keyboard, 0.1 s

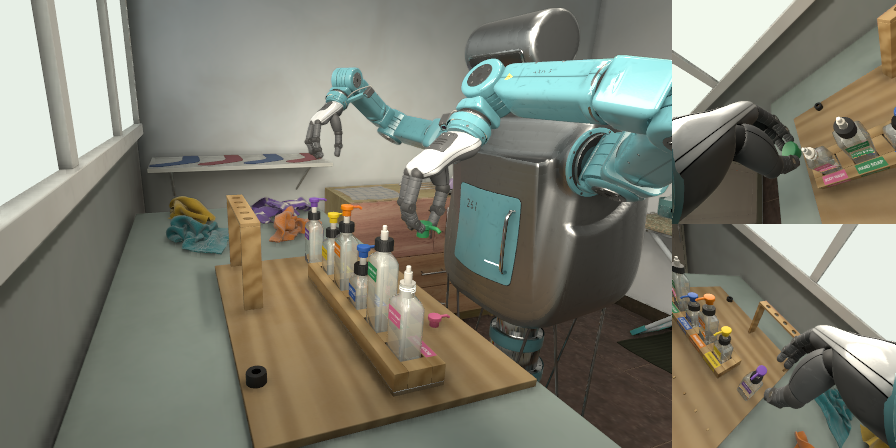R -19 135 1144, 12 98 -16, -79 0 -61, 44, tips 15 17 124, 24 77 125, 6 76 126. L 139 177 628, 0 100 0, 83 0 55, 18, tips 15 -31 124, 24 -64 125, 6 -63 125. Base. Camera 447, 0 28 96, 100 -2 0

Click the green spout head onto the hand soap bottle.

R> x1 L> a3 r4 w5 q4 x15
